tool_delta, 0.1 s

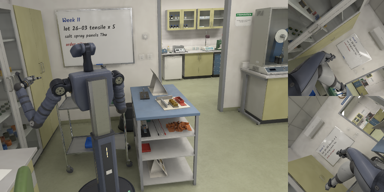R -478 382 2136, -84 -17 51, 54 -25 81, 96, tips 15 -12 123, 21 106 124, 4 106 125, -13 107 122, -28 104 102. L -939 382 1813, 62 -8 78, 78 -4 -62, 96, tips 15 12 123, 21 -106 124, 4 -106 125, -13 -107 122, -28 -104 102. Base. Camera 1661, -1 31 95, 100 4 0

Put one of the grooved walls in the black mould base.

R500501499 L500500502 B544498439
